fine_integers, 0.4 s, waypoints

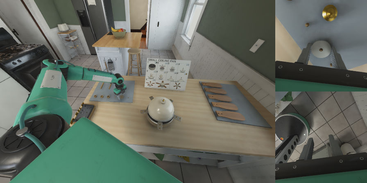R 241 -563 301, 0 0 -100, -2 -100 0, 38. L 551 464 25, -1 0 -100, 98 -18 -1, 46. Base. Head 30 45. Camera 123 40 678, 61 35 -71, 50 -87 0
24113,-56256,30122,31399,-297,77,3789,55058,46437,2528,-24073,-20094,73,4631,0,0,0,5224,7859

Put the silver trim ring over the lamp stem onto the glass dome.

24114,-56260,30120,31396,-297,83,3789,55073,46348,4436,-24073,-20090,71,3659,2,4,-2,5220,7859
